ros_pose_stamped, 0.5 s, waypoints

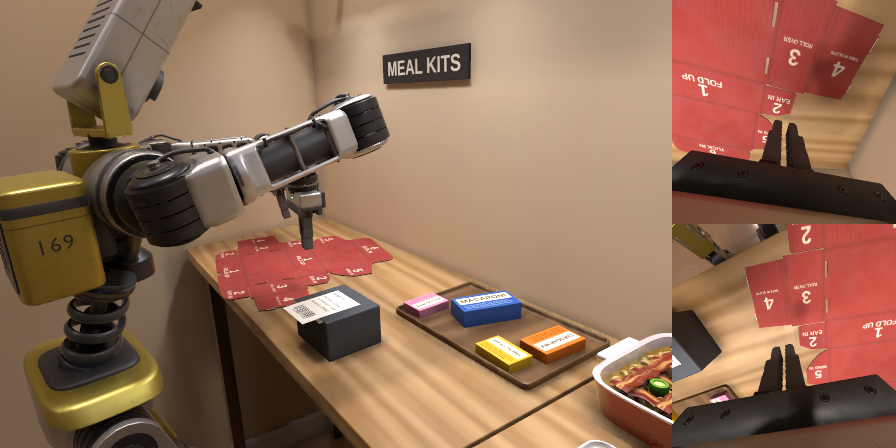R 416 2 977, 0 0 -100, 33 94 0, 6. L 580 328 955, 18 -8 -98, 39 92 0, 8. Base. Camera -172 -828 1311, 60 75 -28, 76 -64 -7
right_pose: {position: {x: 0.4158, y: 0.0021, z: 0.9773}, orientation: {x: -0.169, y: -0.986, z: 0.002, w: 0.002}}
right_gripper: {position: 0.0060}
left_pose: {position: {x: 0.5799, y: 0.3283, z: 0.9554}, orientation: {x: 0.199, y: 0.975, z: -0.022, w: 0.094}}
left_gripper: {position: 0.0080}
base: {forward: 0.0000, left: 0.0000, turn_left: 0.000}

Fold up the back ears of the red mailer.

right_pose: {position: {x: 0.4331, y: 0.0104, z: 0.9150}, orientation: {x: -0.209, y: -0.978, z: 0.002, w: -0.001}}
right_gripper: {position: 0.0000}
left_pose: {position: {x: 0.5891, y: 0.3563, z: 0.9149}, orientation: {x: 0.209, y: 0.978, z: -0.003, w: 0.003}}
left_gripper: {position: 0.0000}
